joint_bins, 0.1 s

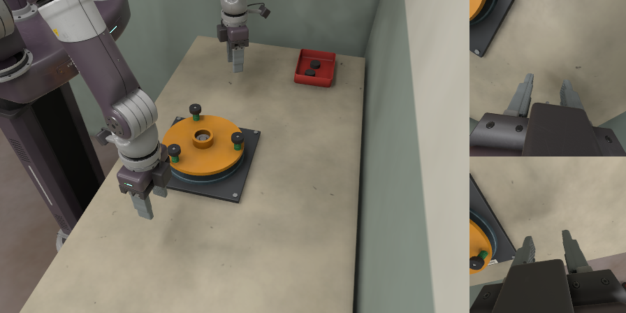R joints 14 32 30 90 0 28 -14, 445 -287 133, -1 0 -100, 0 -100 0, 46. L joints 6 24 38 95 0 23 -149, 421 227 132, 1 0 -100, -60 80 0, 46. Torso joints 830. Base. Camera 757 -650 737, -25 64 -73, 93 36 0

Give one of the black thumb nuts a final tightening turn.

done
